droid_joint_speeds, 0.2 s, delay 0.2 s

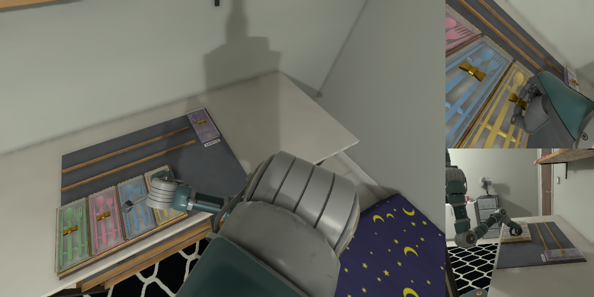R joints -6 16 -20 116 -16 -82 52, 431 -156 44, 0 0 -100, 88 -47 0, 6, tips 18 30 106, 18 57 107, 7 45 64, -10 42 58, -22 41 52. Torso joints 799. Base. Head -56 55. Camera 92 -63 715, 32 -47 -82, -83 -56 0

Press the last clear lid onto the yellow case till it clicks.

[0.00, -0.01, -0.01, -0.01, -0.01, 0.00, 0.00, 0.98, 0.000, 0.000, 0.000, 0.000, 0.000, 0.000, 0.000, 0.000, 0.000, 0.000, 0.000, 0.000, 0.000, 0.000, 0.000, 0.000, 0.000, 0.000, 0.00, 0.00, 0.00]
